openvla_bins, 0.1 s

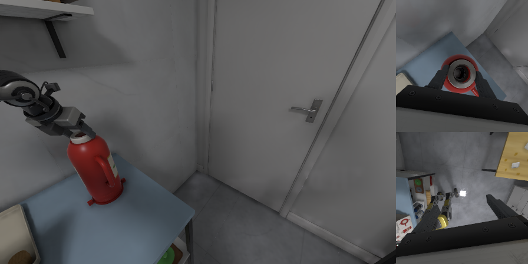R 466 -18 96, 0 86 52, 96 15 -24, 110. L -390 9 499, -1 48 88, 100 -1 2, 61. Base. Head 16 31. Camera 564, 0 -86 -52

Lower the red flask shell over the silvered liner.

128 128 128 128 128 128 255 128 129 128 128 128 128 118 128 128 128 128 128
